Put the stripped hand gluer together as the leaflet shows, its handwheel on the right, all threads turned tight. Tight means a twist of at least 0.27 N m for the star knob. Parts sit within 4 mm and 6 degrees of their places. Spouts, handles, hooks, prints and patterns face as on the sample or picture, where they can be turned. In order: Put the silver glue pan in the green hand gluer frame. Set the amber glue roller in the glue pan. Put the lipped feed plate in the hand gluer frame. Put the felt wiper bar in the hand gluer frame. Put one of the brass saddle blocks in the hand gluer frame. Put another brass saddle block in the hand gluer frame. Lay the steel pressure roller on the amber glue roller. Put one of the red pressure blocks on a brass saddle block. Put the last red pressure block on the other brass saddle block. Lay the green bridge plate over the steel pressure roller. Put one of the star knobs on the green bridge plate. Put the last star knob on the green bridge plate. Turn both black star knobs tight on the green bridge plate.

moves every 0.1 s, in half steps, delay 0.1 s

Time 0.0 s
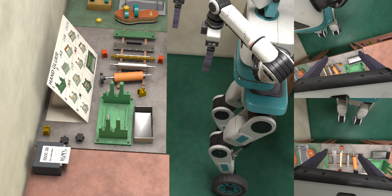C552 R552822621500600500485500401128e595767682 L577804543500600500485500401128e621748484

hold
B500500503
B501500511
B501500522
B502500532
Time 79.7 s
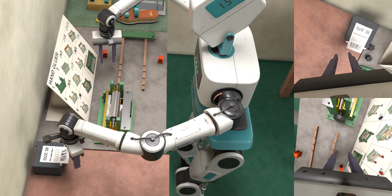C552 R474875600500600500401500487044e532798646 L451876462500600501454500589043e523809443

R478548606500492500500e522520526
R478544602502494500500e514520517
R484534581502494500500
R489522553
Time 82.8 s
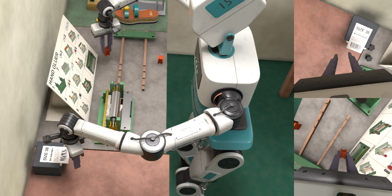C552 R472876614500600501412500452022e536799651 L451876462500600501454500589043e523809443

R528448394498448500500
R528446394500448500500
R528446394500446498500
R528448394498446498500
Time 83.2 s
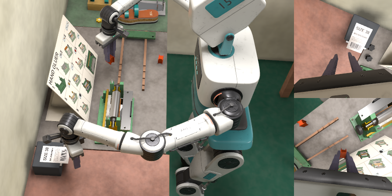C552 R479863587500600501443501418022e529791641 L451876462500600501454500589043e523809443

R528448394498448500500e472470439
R526452394500448500500e474468433
R526464400500450500500
R523482412498456500500
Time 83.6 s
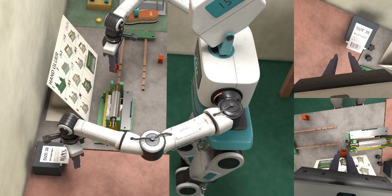C552 R485852564500600501481501402022e523786626 L451876462500600501454500589043e523809443

R513506449498474500500
R504524484
R500526500
R500518502
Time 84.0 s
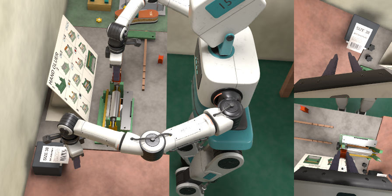C552 R487853554500600500497500400022e521787621 L451876462500600501454500589043e523809443

R500508502500500500500
hold
hold
R500504500
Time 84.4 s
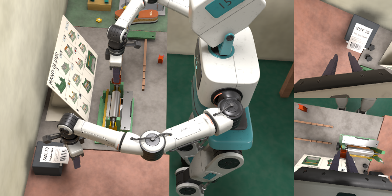C552 R487855555500600500497500400022e520788622 L451876462500600501454500589043e523809443

R502508500
R502512500
R500512500
R500508500
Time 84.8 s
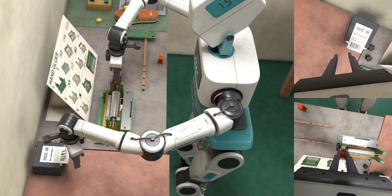C552 R487857555500600500497500400022e520789622 L451876462500600501454500589043e523809443

hold
hold
hold
R498512500
R498524500
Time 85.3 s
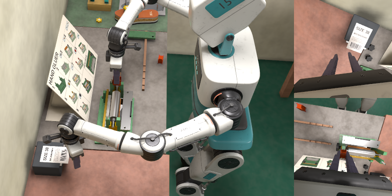C552 R487858554500600500497500400022e520789622 L451876462500600501454500589043e523809443

R500530500
R502528500
R500524500
R500518500
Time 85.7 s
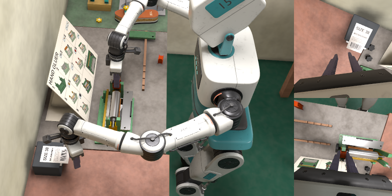C552 R487865555500600500497500400022e520792622 L451876462500600501454500589043e523809443

R500510500
hold
hold
R500500500500500500511
hold
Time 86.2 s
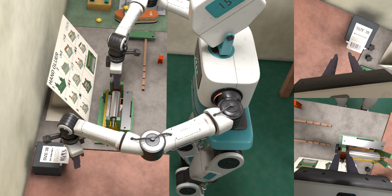C552 R487866555500600500497500400022e519793622 L451876462500600501454500589043e523809443

hold
hold
R500488500
R500464500
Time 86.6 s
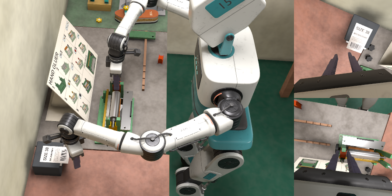C552 R487866555500600500497500400033e519793622 L451876462500600501454500589043e523809443

R512454519500512498511
R537460550500532496500e527472553
R555484574498550496500e539482578
R562514584499558494500e546502589
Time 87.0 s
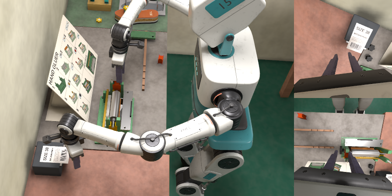C552 R493858562501600500481500402044e522789628 L451876462500600501454500589043e523809443

R566534587497560492500e555514594
R566544587497560494500
R566546587497560494500
R564546587497560494500
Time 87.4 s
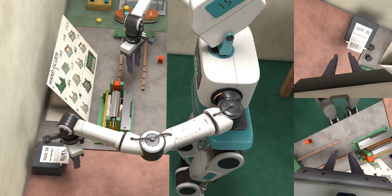C552 R507865581504600495439499421044e535791649 L451876462500600501454500589043e523809443

R562544584497560494500
R562544584496560496500
R562544586496560496500
R562544586494558495500
